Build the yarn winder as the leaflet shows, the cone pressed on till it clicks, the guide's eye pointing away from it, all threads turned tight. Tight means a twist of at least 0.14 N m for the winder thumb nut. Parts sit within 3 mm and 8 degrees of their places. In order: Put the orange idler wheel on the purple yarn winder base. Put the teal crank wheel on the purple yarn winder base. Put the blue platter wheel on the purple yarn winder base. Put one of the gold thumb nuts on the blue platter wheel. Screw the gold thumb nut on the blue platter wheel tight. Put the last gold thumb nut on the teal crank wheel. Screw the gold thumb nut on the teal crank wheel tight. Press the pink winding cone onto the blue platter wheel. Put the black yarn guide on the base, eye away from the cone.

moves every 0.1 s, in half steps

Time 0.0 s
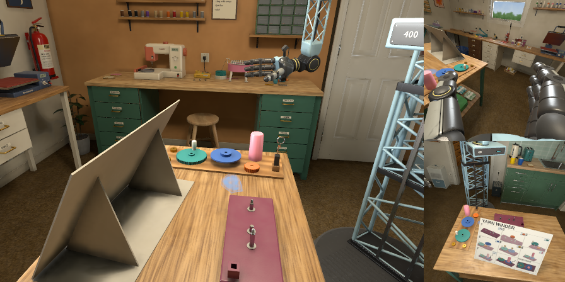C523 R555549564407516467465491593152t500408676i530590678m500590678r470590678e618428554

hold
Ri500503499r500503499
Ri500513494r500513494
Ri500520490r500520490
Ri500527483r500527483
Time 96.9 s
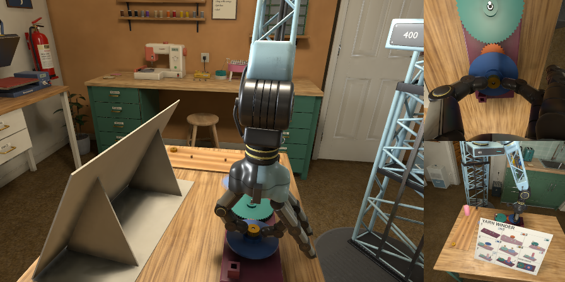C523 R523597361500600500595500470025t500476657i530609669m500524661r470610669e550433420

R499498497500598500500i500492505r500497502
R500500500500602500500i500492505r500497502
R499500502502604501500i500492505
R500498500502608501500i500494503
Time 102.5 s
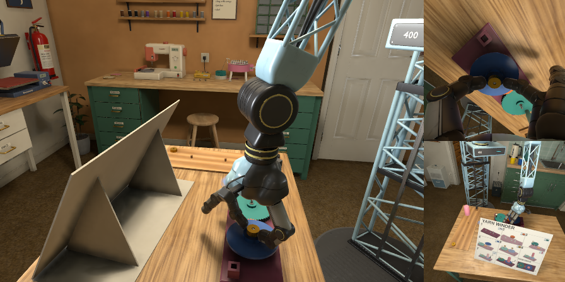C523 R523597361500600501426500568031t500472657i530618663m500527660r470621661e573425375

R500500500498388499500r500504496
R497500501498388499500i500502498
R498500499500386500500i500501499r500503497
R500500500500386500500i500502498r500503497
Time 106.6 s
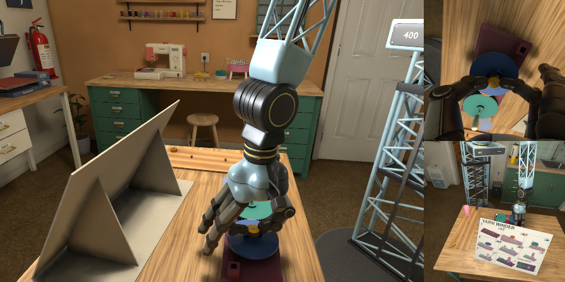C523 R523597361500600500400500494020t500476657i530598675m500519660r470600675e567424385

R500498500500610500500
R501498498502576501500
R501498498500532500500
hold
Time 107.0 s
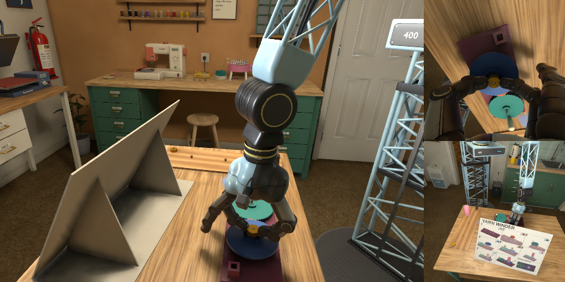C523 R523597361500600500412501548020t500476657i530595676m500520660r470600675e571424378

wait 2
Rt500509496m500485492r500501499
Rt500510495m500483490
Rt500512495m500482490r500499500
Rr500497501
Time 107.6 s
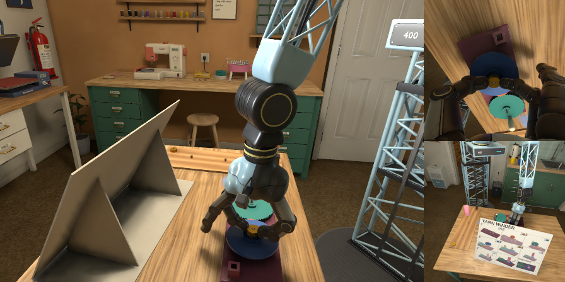C523 R523597361501600499412501547019t500477658i530595676m500519660r470599675e570424379

hold
Rt500511495m500481490r500497501
R498498499502500501500i500499500r500497501
R498498499502504501500
R498500499500514500500
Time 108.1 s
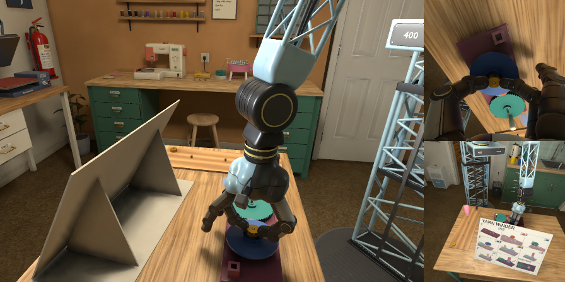C523 R523597361500600500413500550019t500477658i530594676m500519660r470595676e571424378

R500500500500526500500
R500498500500532500500
R500498500500534500500
R500500500500534500500
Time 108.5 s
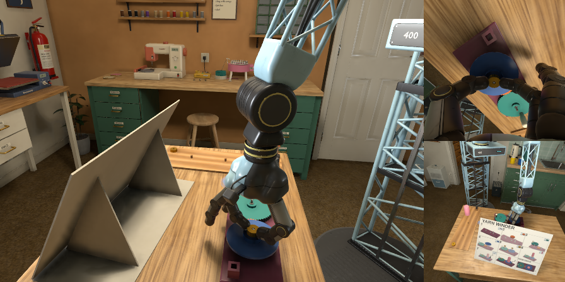C523 R523597361500600499428501569019t500477658i530594676m500519660r470595676e572424376

R500500500502536501500
R500498500502536501500
R500500500500534500500
R499500502500534500500
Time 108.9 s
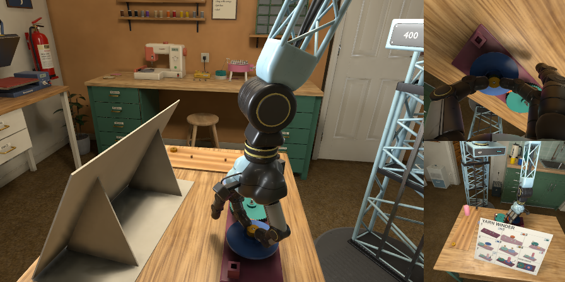C523 R523597361500600499448501585019t500477658i530594676m500520660r470595676e574425373

R499500502500534500500e506504489
R499500502502526501500
R499500502502518501500
R499500502500512500500
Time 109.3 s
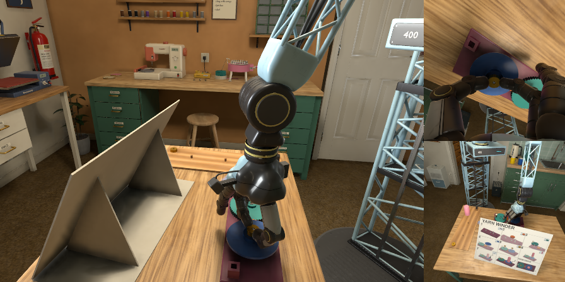C523 R523596361500600500463500593019t500477658i530594676m500520660r470595676e576425371

R499500502500512500500
R501500503500512500500
R503500503502514501500
R503502503500522500500
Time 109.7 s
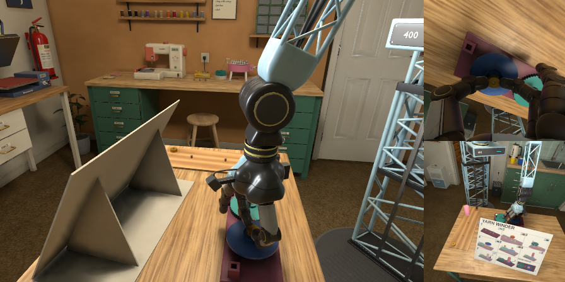C523 R523596361500600500472500596019t500477658i530594676m500519660r470595676e576425370

R503502503500530500500
R501500503500536500500
R502502501502536501500
R502502501502536501500
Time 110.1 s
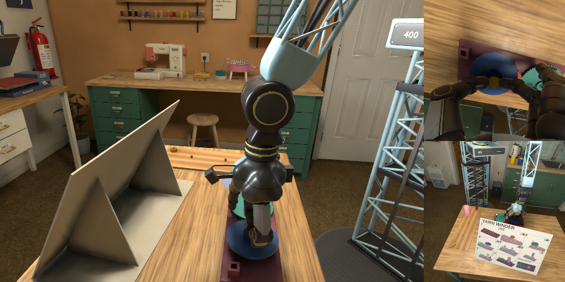C523 R523596361500600499496501600018t500477658i530594676m500519660r470595676e578426367

R501504503500536500500
R500500500500498500500
hold
hold
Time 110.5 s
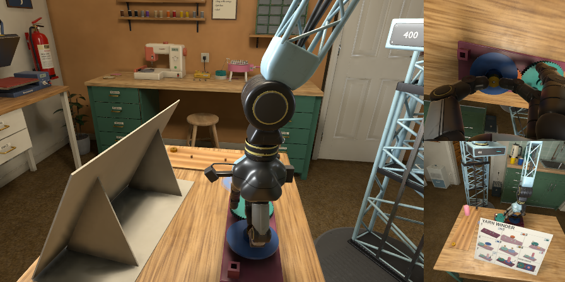C523 R523596361500600499499501600018t500477658i530594676m500519660r470595676e579426367

hold
hold
R502502501500512500500
R502502501500522500500t500513494m500479488
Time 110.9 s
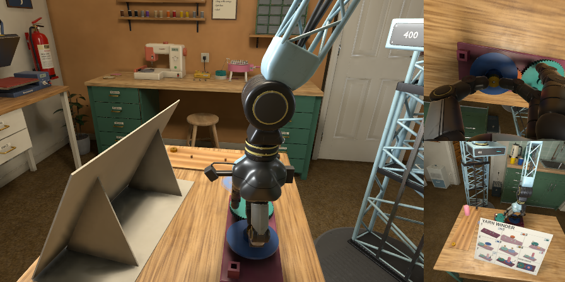C523 R523596361499600499504501600018t500477658i530594676m500519660r470595676e579426366

R502502501500528500500m500479487
R502502501500526500500m500478487
R500500500500492500500
hold
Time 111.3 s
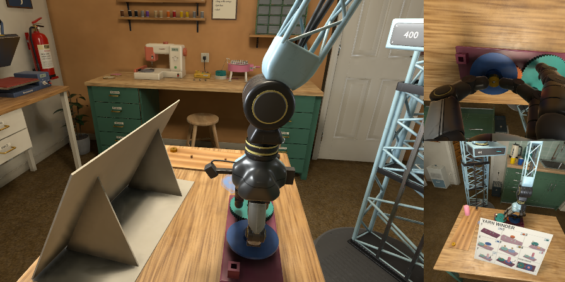C523 R523596361499600499508501600018t500477658i530594676m500519660r470595676e580426365

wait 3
Rt500509496m500485492
Rt500502499m500496498
Rt500499500m500501500
hold
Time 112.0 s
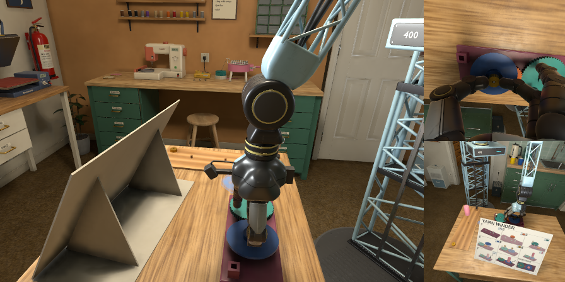C523 R523596361499600499508501600020t500477658i530594676m500520660r470595676e580426366

R502502501500500500500t500498500m500501500
Rm500501500
Rt500495500m500504500
Rt500492500i500513494m500509500r500512494
Rt500492500i500520489m500509500r500520489
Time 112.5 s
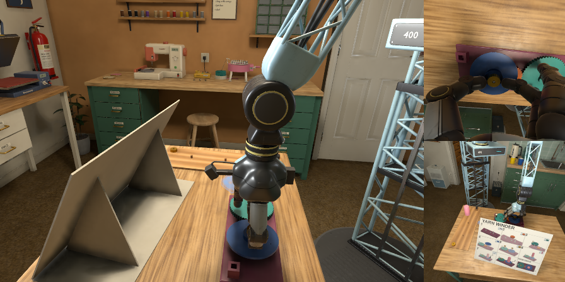C523 R523596361499600499508501600032t500471658i530601673m500526660r470601673e580426366

Rt500496500i500519488m500505500r500520488
Rt500499500i500515489m500501500r500516489
Ri500512491r500511491
Rr500508494
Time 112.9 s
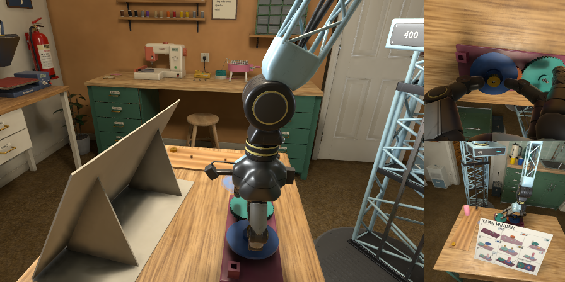C523 R523596361499600499508501600037t500469657i530621660m500529660r470621660e580426366

Ri500505496r500505496
R500498500
hold
R500492500
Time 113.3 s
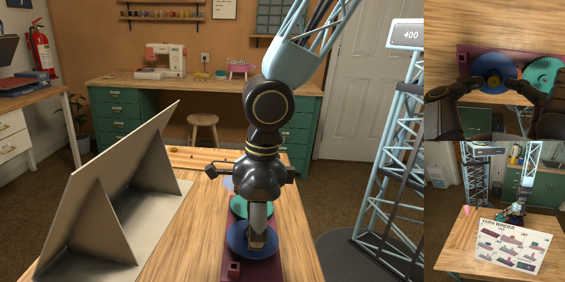C523 R523596361499600499508501600037t500469658i530624657m500529660r470625657e580426366

R500476500
R494458506
R475448523
R461452548500498500500
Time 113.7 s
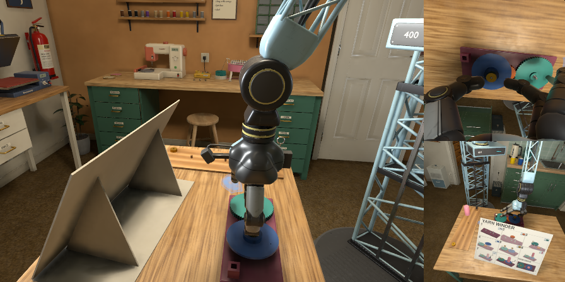C523 R520587364499600499508501600037t500469658i530624657m500529660r470625657e581420367

R463470580
R477488602
R488502612
R492508611501498498500
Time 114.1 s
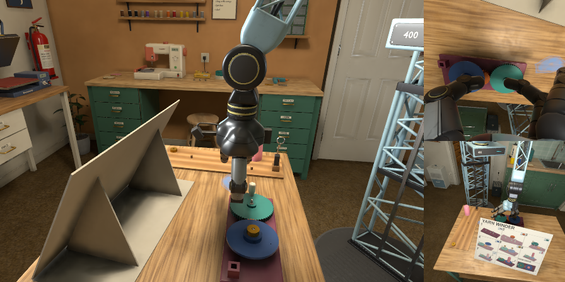C523 R516585385499600499507501600037t500469658i530624657m500529660r470625657e574416380

R492510611
R492510611
R494512612
R494512612500498500500
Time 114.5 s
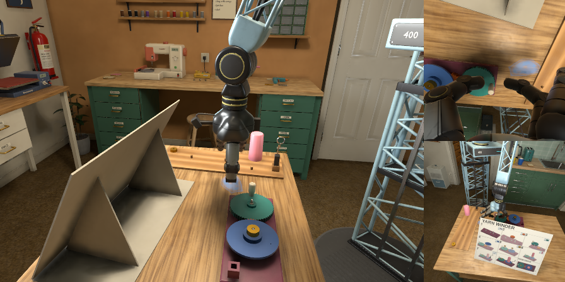C523 R514587409500600499506501600037t500469658i530624657m500529660r470625657e565415396

R492512611
R489510610
R484510611500500500500
R477510608
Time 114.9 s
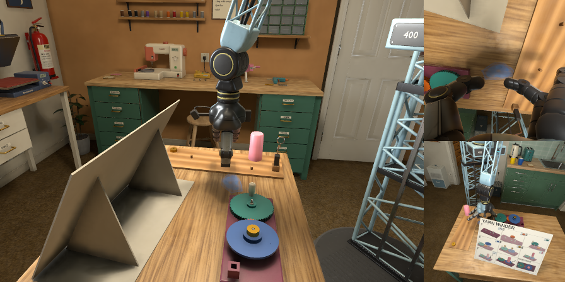C523 R512590432500600499505501600037t500469658i530624657m500529660r470625657e557415414

R466512607500498500500
R458512602
R451512597
R443512595500498500500
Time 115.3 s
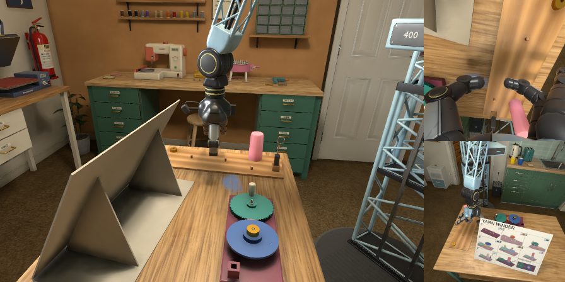C523 R502592453500600499504501600037t500469658i530624657m500529660r470625657e552420429

R435512592
R431512587
R427512581501498503500
R423512580
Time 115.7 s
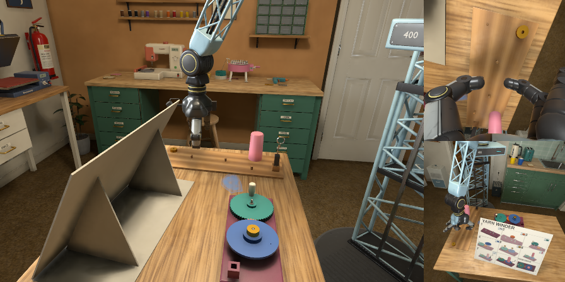C523 R488595471500600499502501600037t500469658i530624657m500529660r470625657e548430439

R418516574
R416520563499498502500
R417524546
R428524527
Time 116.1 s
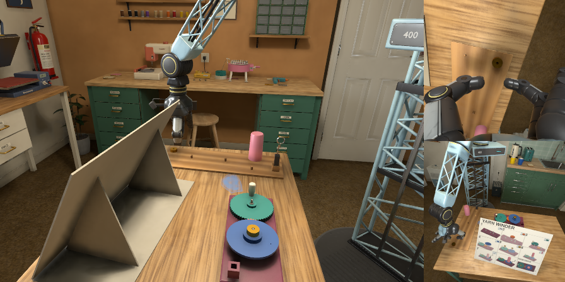C523 R470599483500600499501501600037t500469658i530624657m500529660r470625657e544445448

R454526510
R481524500
R496514499
hold
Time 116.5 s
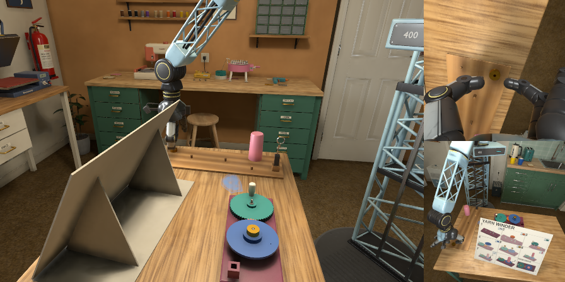C523 R466603484499600499501501600037t500469658i530624657m500529660r470625657e543454449

hold
R503500499500498500500
hold
R500498500500500500500
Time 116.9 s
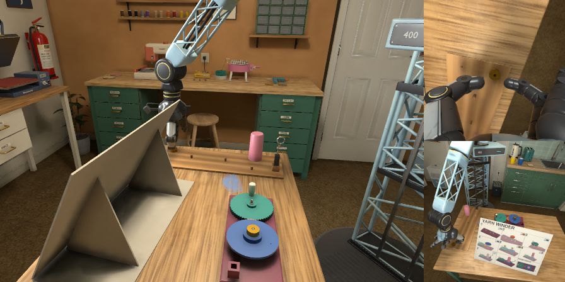C523 R466603484499600499500501600037t500469658i530624657m500529660r470625657e543454449

hold
hold
R500502500
R500506500
R500508500
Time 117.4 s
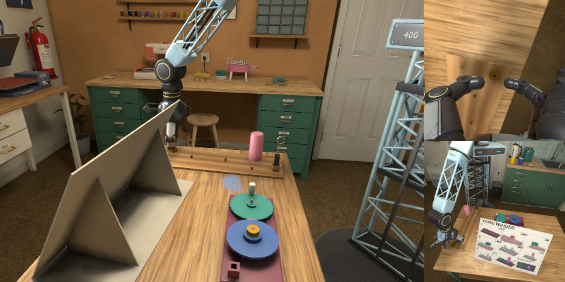C523 R466603484499600499501501600037t500469658i530624657m500529660r470625657e543454449

R500508500501500498500
R500510500
R500510500
R499510502502502501500
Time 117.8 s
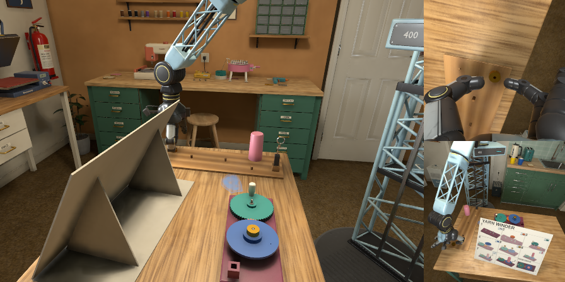C523 R466605484500600499501501600037t500469658i530624657m500529660r470625657e542457449

R499508502
R500510500
R501510498
R501510498
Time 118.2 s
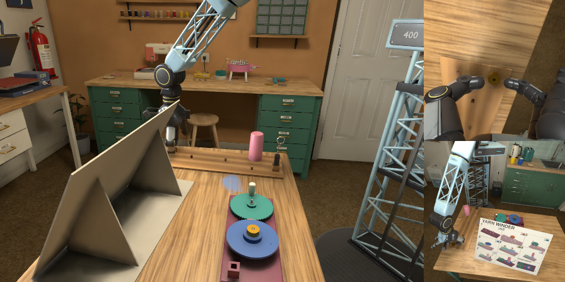C523 R466607484500600500501500600037t500469658i530624657m500529660r470625657e542459449

R500510500
R500512500
R502512501
R502510501
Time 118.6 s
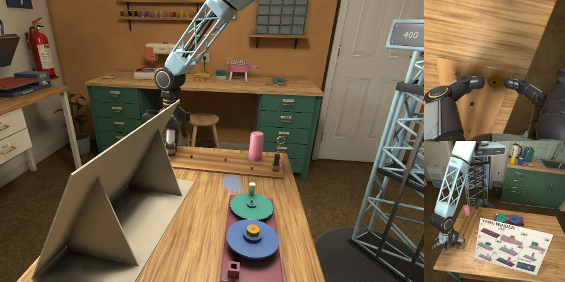C523 R466610484500600500501500600037t500469658i530624657m500529660r470625657e542461449

R500508500
R500498500
Rt500501501
R500500500
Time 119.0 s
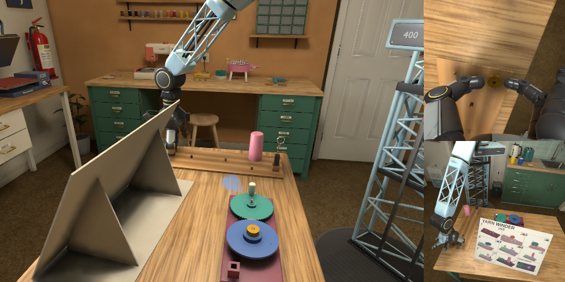C523 R466609484500600500501500600036t500469658i530624657m500529660r470625657e542461450

hold
hold
hold
Rt500503500m500497500
Rt500507500m500493500
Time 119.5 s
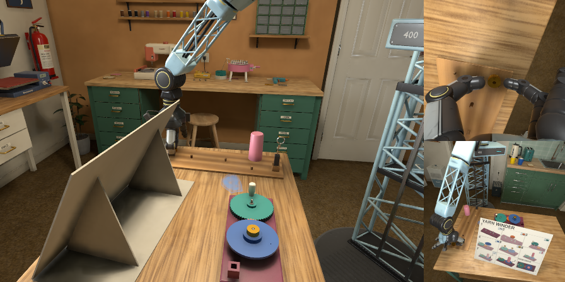C523 R466610484500600500501500600033t500471658i530624657m500527660r470625657e542461450

Rt500510500m500490500
Rt500501499m500498499
Rt500501499i500496503m500497498r500497502
Rt500502498i500493506m500494497r500493506
